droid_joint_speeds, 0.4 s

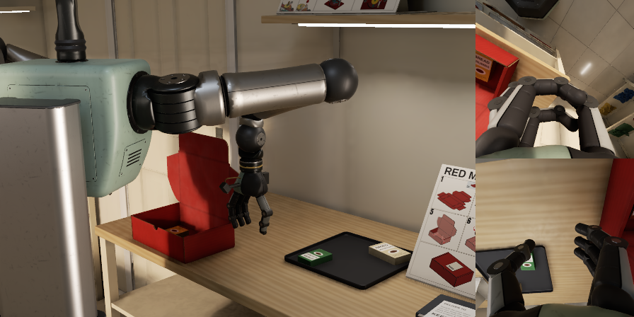R joints 103 61 -118 130 -73 -6 96, 384 -286 114, 0 1 -100, 50 87 1, 65, tips 0 -42 145, 23 41 146, 0 40 146, -23 41 146. L joints 114 43 -125 118 -66 7 70, 464 235 152, 0 1 -100, 1 100 1, 27, tips 0 -1 135, 23 20 91, 0 -46 146, -23 24 93. Torso joints 847. Base. Camera -1131 -804 685, 91 33 -24, 34 -94 -3

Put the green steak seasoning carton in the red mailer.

[0.00, 0.37, 0.01, -0.66, -0.04, 0.13, -0.91, 0.49, 0.000, 0.000, 0.000, 0.000, 0.000, 0.000, 0.000, 0.000, 0.000, 0.000, 0.000, 0.000, 0.00, 0.00, 0.00, 0.00, 0.00, 0.00, 0.00, 0.79, 0.000, 0.000, 0.000, 0.000, 0.000, 0.000, 0.000, 0.000, 0.000, 0.000, 0.000, 0.000, -0.002, 0.000, 0.000, 0.000]
